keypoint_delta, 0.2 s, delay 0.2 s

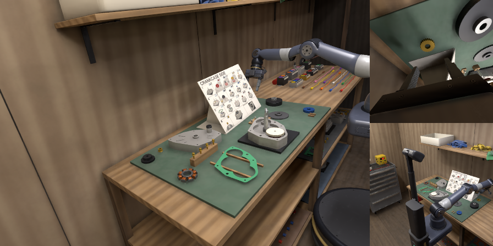R 374 476 1515, -32 88 -36, 75 0 -66, 68. Base. Camera 581, -5 40 92, 99 13 0

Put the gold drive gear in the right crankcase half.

R499545501500501500500501500 B500500500
